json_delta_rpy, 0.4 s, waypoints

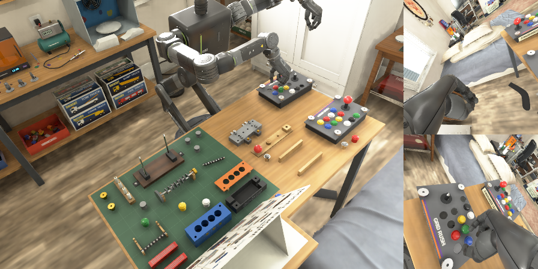R 473 86 897, -21 -12 -97, 84 48 -24, 19, tips 14 23 124, 15 71 126, 6 43 74, -10 41 66, -22 39 60. L 369 463 993, 0 -1 -100, -95 -30 0, 0, tips 12 -44 122, 24 -48 125, 7 -54 127, -10 -42 61, -22 -40 55. Base. Camera 1192 -866 1735, -59 40 -70, 63 77 -10

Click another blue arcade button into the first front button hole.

{"right": {"position": {"x": -0.1, "y": -0.8, "z": 0.1}, "grip": 0.19, "thumb": {"thumb_x": 0.1, "thumb_y": 0.6, "thumb_z": 0.0}, "index": {"index_x": -0.2, "index_y": -0.7, "index_z": 0.8}, "middle": {"middle_x": 0.0, "middle_y": 0.0, "middle_z": 0.1}, "ring": {"ring_x": -0.1, "ring_y": -0.1, "ring_z": -0.5}, "little": {"little_x": 0.2, "little_y": 0.5, "little_z": -0.5}}, "left": {"position": {"x": -0.3, "y": -0.5, "z": 0.1}, "thumb": {"thumb_x": 0.2, "thumb_y": -0.7, "thumb_z": -0.1}, "index": {"index_x": -0.4, "index_y": 0.9, "index_z": 0.1}, "middle": {"middle_x": -0.5, "middle_y": 3.4, "middle_z": -1.4}, "little": {"little_x": 0.8, "little_y": 0.0, "little_z": -0.8}}, "base": {"forward": 9.8, "left": -39.4, "turn_left": 0.0}}
